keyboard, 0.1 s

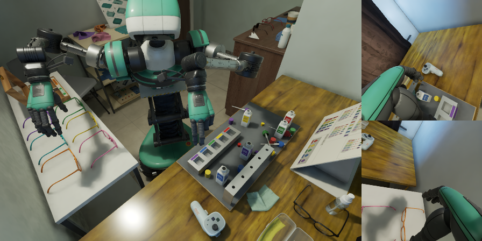R -444 429 457, 0 100 0, 22 0 -98, 96, tips 15 -12 123, 21 106 124, 4 106 125, -13 107 122, -28 104 102. L 24 465 417, 0 100 0, -13 0 99, 86, tips 15 5 124, 23 -94 126, 6 -98 125, -10 -40 66, -21 -39 59. Base. Camera 706, -4 70 71, 100 5 0

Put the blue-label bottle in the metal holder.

L> d15 f15 s12 i1 e9 x20 thumb 0 -4 -1 index 0 3 0 middle 0 5 0
